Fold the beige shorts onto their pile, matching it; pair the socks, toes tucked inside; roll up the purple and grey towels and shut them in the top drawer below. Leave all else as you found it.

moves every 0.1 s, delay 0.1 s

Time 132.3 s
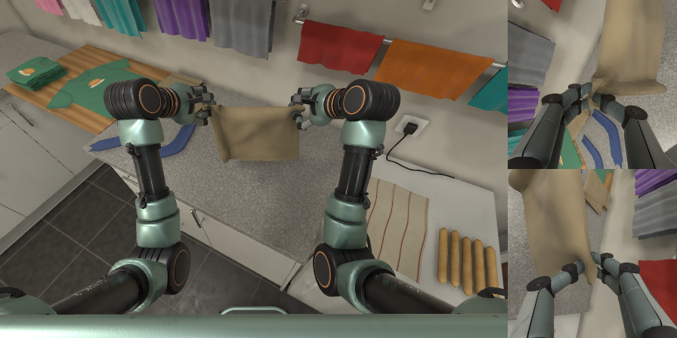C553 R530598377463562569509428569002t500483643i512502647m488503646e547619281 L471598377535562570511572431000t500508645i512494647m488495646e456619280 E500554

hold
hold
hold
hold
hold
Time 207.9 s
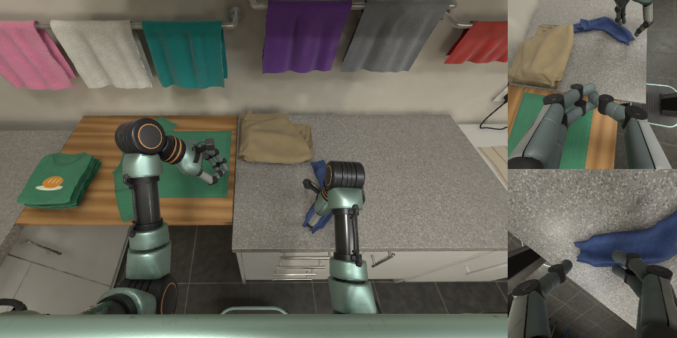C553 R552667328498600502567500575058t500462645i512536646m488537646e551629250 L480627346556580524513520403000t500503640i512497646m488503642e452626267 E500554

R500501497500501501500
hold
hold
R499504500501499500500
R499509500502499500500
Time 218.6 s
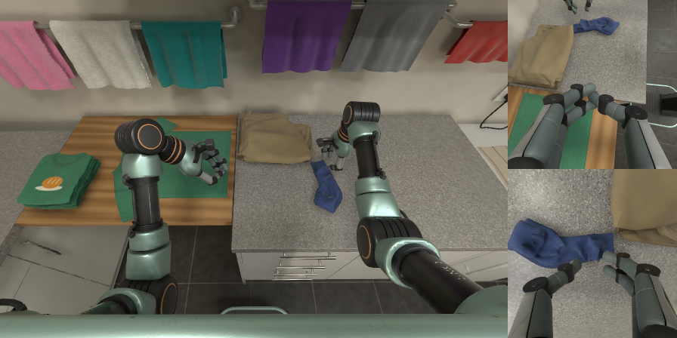C553 R568657378495599513485486598030t500476645i512523646m488523646e569613292 L480627345555580524513520403000t500503640i512497646m488503642e451626266 E500554

hold
hold
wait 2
R499500504498501499500t500491500i500509500m500509500
R498501509497503499500t500488500i500512500m500512500
R497500512496504499500
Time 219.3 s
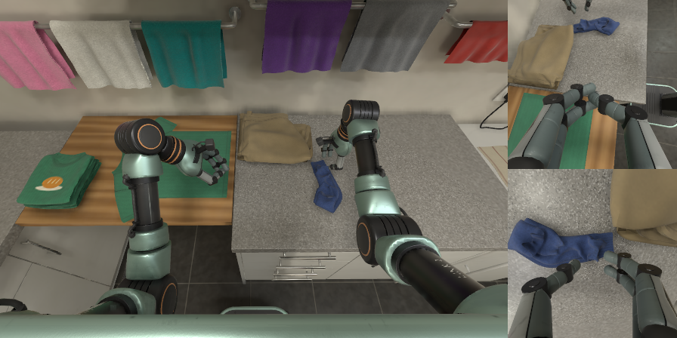C553 R568657380495599510487489599043t500469645i512529647m488530646e568610295 L480627345555580524513520403000t500503640i512497646m488503642e451626266 E500554

R498501511496504498500
R498500511496505498500
R498500509496504499500
R498500510495504499500
R498500509496504498500
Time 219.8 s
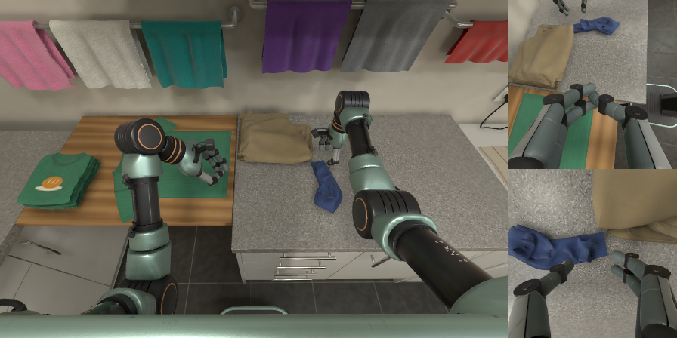C553 R567658386498600502494498600054t500464645i512535646m488535646e566600305 L480627345555580524513520403000t500503640i512497646m488503642e451626266 E500554

R498499505
hold
R500498498500500500500
hold
hold
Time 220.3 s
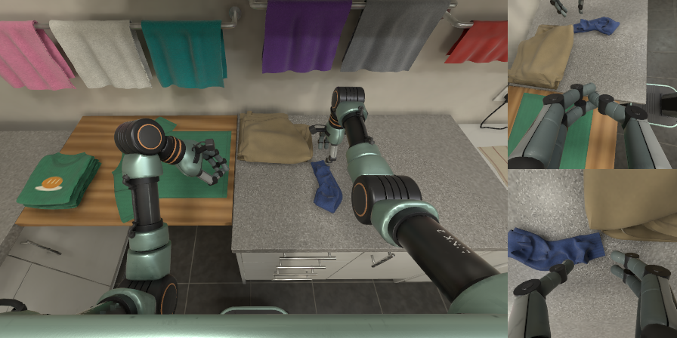C553 R567658387500600500497500600054t500464645i512535646m488535646e565597307 L480627345555580524513520403000t500503640i512497646m488503642e451626266 E500554

hold
hold
R500501499 L500502499
R500508499e500505502 L500508499e500508501
R500516498e500514502 L500516498e499517502
R500521498e500520502 L500521499e499522502
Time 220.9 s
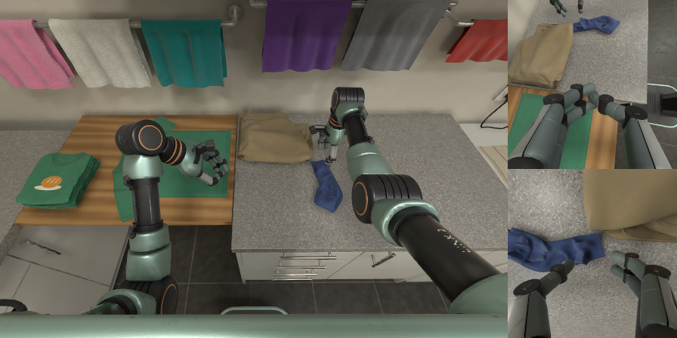C553 R567659388500600500497500600054t500464645i512535646m488535646e565597308 L480627345555580524513520403000t500503640i512497646m488503642e451626266 E500554

R500520499e500520502 L500520500e499522502
R500514499e500514502 L500514499e500516503
hold
hold
hold
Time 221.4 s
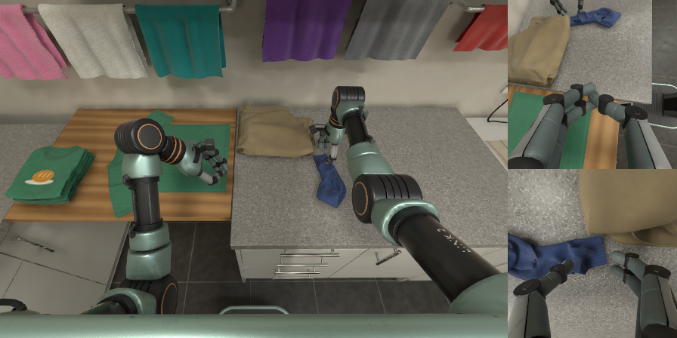C553 R567658387500600500497500600054t500464645i512535646m488535646e565597307 L480627345555580524513520403000t500503640i512497646m488503642e451626266 E500554

hold
hold
R499502499
R500505498
R500508498
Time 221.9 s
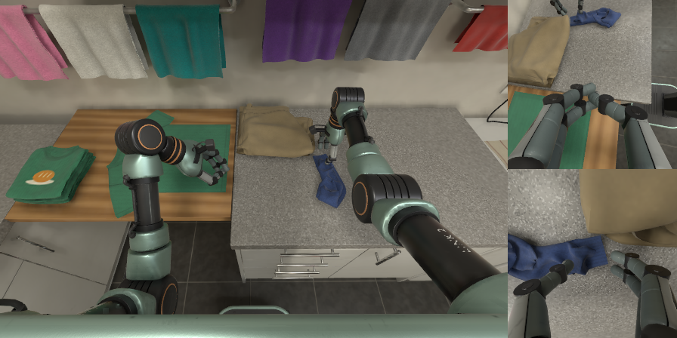C553 R567660387500600500497500600054t500464645i512535646m488535646e565597307 L480627345555580524513520403000t500503640i512497646m488503642e451626266 E500554

R500509498
R500510498
R500510498
R500508498
R500505499
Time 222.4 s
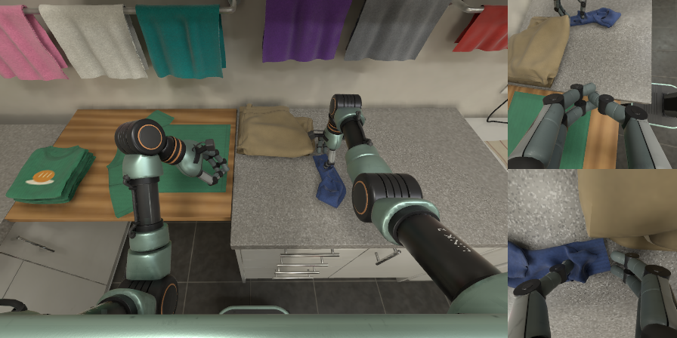C553 R567665387500600500497500600054t500464645i512534646m488535646e565596308 L480627345555580524513520403000t500503640i512497646m488503642e451626266 E500554

hold
R499502498 L499500500
hold
hold
R499502497500500500500t500504500i500496500m500496500
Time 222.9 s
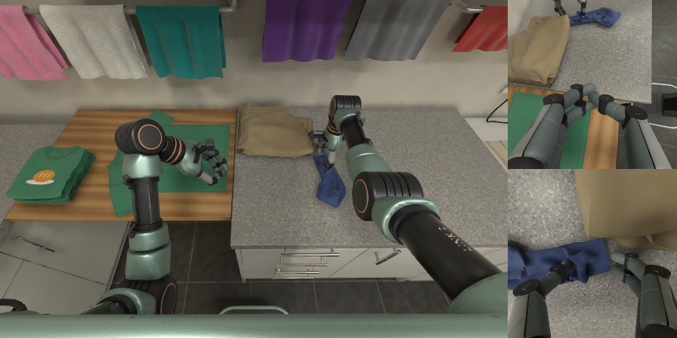C553 R567665388500600500497500600054t500464645i512534646m488535646e565596309 L480627345555580524513520403000t500503640i512497646m488503642e451626266 E500554

R499502496t500505500i500495500
R499502495m500495500
R499502495t500504500i500495500m500496500
R500502495t500504500i500495500m500495500
R500502495t500504500i500495500m500496500
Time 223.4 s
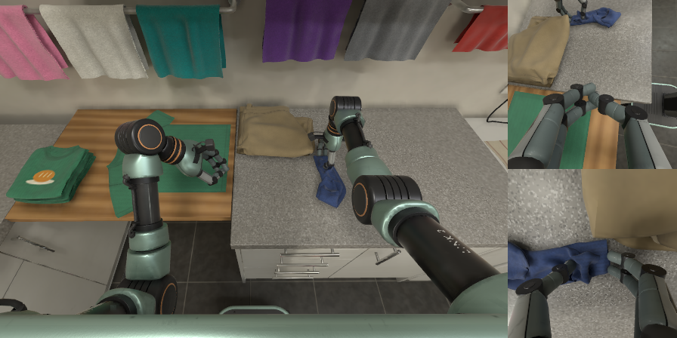C553 R567666386500600500497500600042t500469645i512528646m488529646e565598307 L480627345555580524513520403000t500503640i512497646m488503642e451626266 E500554

R500502495t500504500i500495500m500496500
R500501495t500504500i500495500m500496500
R500502495t500503501i500495500m500496500
R499502495t500503501i500495500m500496500
R499501495t500503501i500495500m500496500
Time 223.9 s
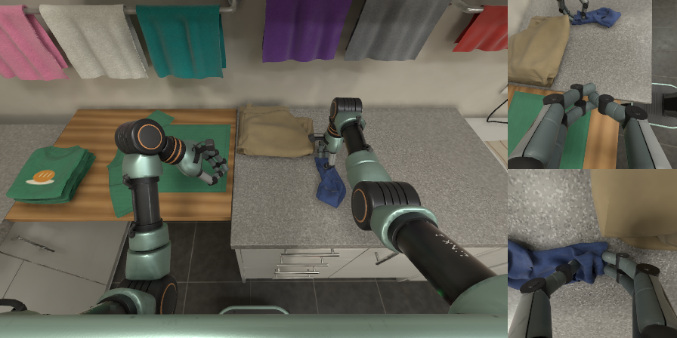C553 R567665385500600500497500600030t500475645i512521646m488523646e565600305 L480627345555580524513520403000t500503640i512497646m488503642e451626266 E500554

R500502495t500504500i500495500m500496500
R500502495t500504500i500495500m500496500
R500502495t500504500i500495500m500496500
R500502495t500504500i500495500m500496500
R500502495t500503501i500495500m500496500
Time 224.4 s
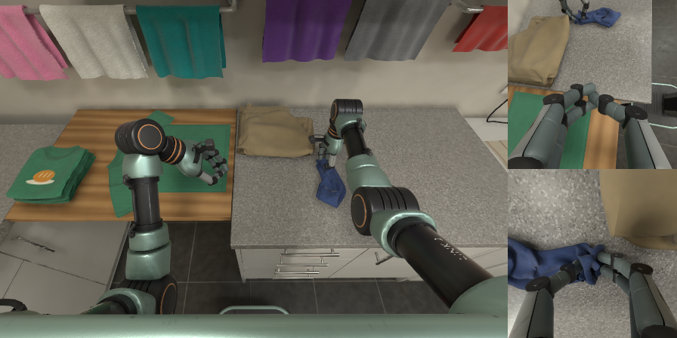C553 R567665383500600500497500600018t500481645i512514647m488518646e565602304 L480627345555580524513520403000t500503640i512497646m488503642e451626266 E500554

R500502495t500503501i500495500m500496500
R500502495t500503501i500495500m500496500
R500502495t500504500i500495500m500496500
R500502495t500504500i500495500m500495500
Rt500504501i500494500m500495500
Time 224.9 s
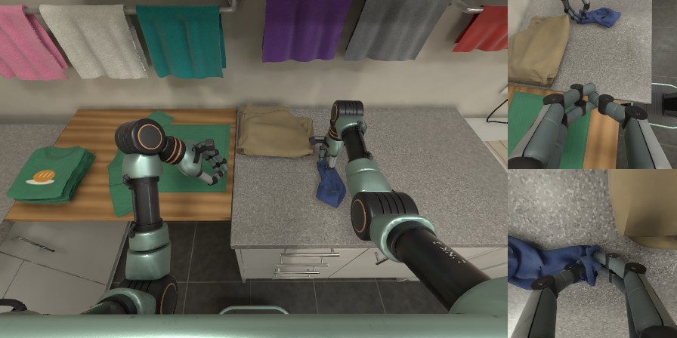C553 R567665382500600500497500600007t500486645i512508647m488513647e566604302 L480627345555580524513520403000t500503640i512497646m488503642e451626266 E500554

Ri500494500m500495500
Rt500499500i500493499m500494500
Rm500494500
Rm500493499
Rm500493499
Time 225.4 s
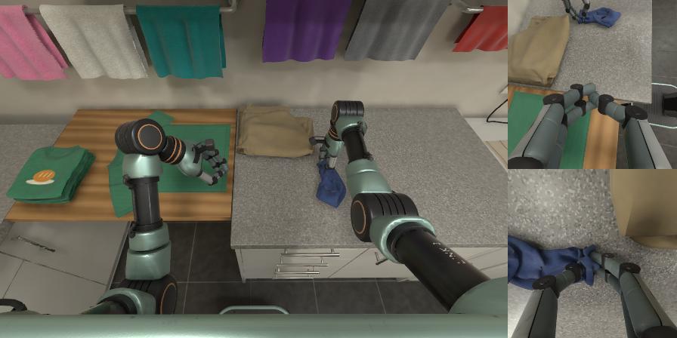C553 R567665382500600500497500600003t500485645i512504648m488506648e566604302 L480627345555580524513520403000t500503640i512497646m488503642e451626266 E500554

Rm500497499
Rt500513495i500488494m500489494
Rt500524488i500479488m500481489
R500501497t500530483i500474484m500476486
R500499496501500500500
R500495495503501500500
R500492494504501500500
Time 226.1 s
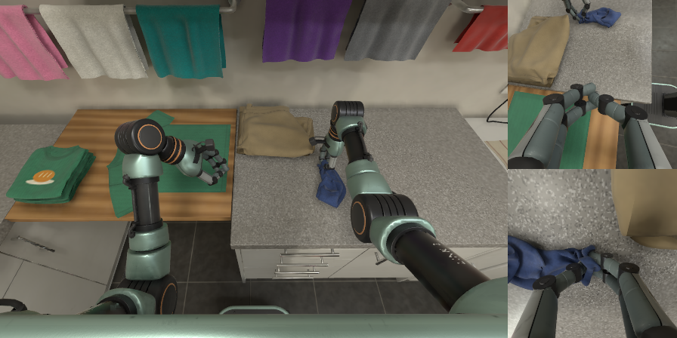C553 R567665381500600501497499600000t500488644i512502647m488504646e566606299 L480627345555580524513520403000t500503640i512497646m488503642e451626266 E500554

R501489494505501500500
R501488494505501500500
R501488494505501500500
R500488494504500500500
R500489495504500500500
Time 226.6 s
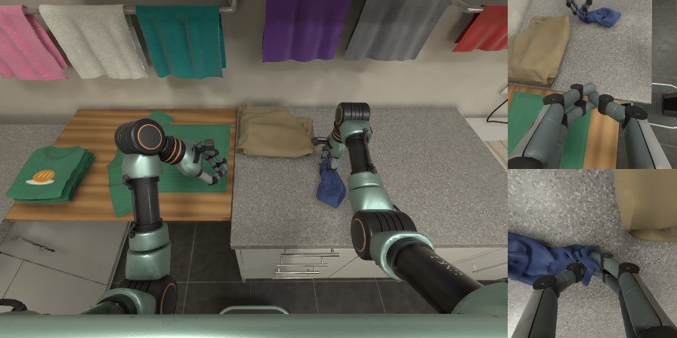C553 R568659378500599511499489599000t500488644i512502647m488504646e567612293 L480627345555580524513520403000t500503640i512497646m488503642e451626266 E500554

R500492496503500500500
R500495496502500500500
hold
hold
hold
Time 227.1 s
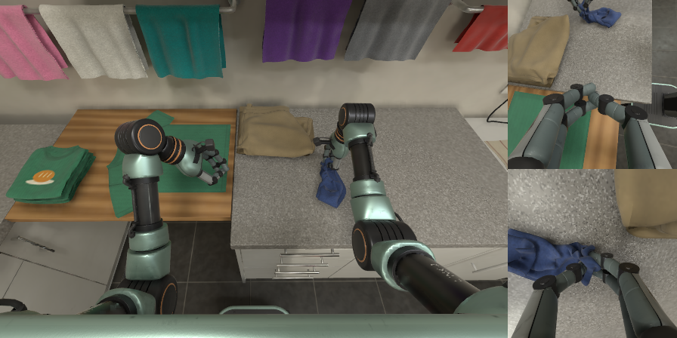C553 R568657377500599514499486599000t500488644i512502647m488504646e567614291 L480627345555580524513520403000t500503640i512497646m488503642e451626266 E500554

R500496497502501500500
R501492494504501500500
R502489489505502500500
R502488487506502501500
R501489485507502501500
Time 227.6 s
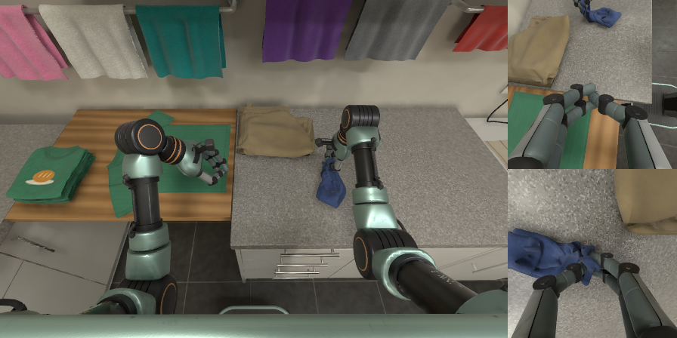C553 R568653374499598521501479598000t500488644i512502647m488504646e568618285 L480627345555580524513520403000t500503640i512497646m488503642e451626266 E500554

R501491484508502500500t500527484
R501494483509503500500
R500497483509504501500
R499499482509504501500
R498499482510504501500
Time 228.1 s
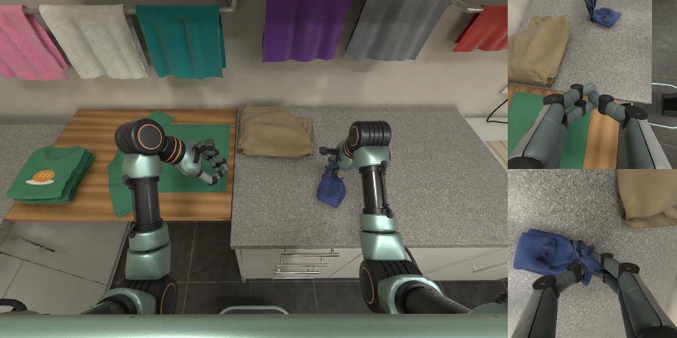C553 R569651366500593536507464593000t500488644i512502647m488504646e570625271 L480627345555580524513520403000t500503640i512497646m488503642e451626266 E500554

R498500482510505501500
R498500482510505501500
R497500482510505501500
R497501482510505501500
R497503481510504501500
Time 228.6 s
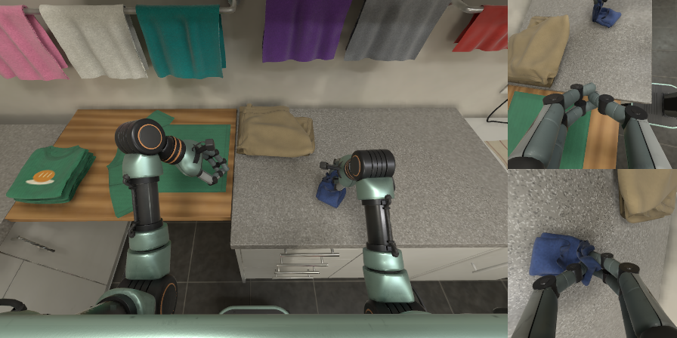C553 R568651358502585552516448584000t500489644i512503647m488504646e569629253 L480627345555580524513520403000t500503640i512497646m488503642e451626267 E500554

R497504482510504501500
R496506483510504501500
R496508484509504500500
R496510485509503500500 L500499499
R496510486508503500500
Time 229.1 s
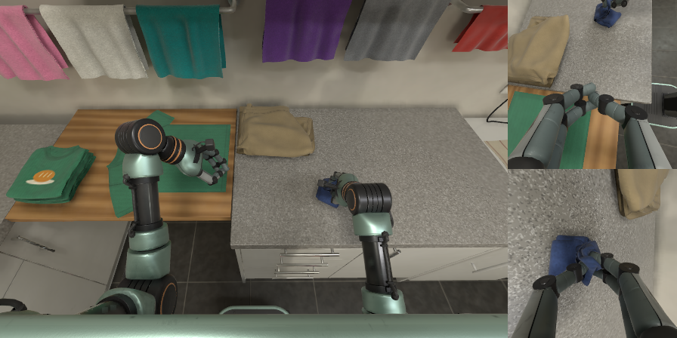C553 R566656349505575566522434572000t500489644i512503647m488504646e565630234 L480627346555580524513520403000t500503640i512497646m488503642e451626267 E500554

R496508489506503500500
R497506492505502500500
hold
hold
R500499499
